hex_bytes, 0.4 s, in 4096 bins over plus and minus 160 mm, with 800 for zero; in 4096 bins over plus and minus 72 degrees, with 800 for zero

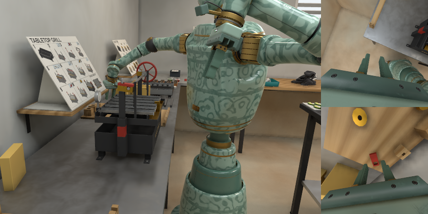R -329 413 1708, -18 96 19, -74 -1 -67, 38. L 127 93 673, -34 93 -16, -10 13 99, 28. Base. Camera 484, 1 27 96, 100 -3 0

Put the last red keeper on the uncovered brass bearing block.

7487FB7EB7FB7F97EDA84800800800800800800BF5800800800
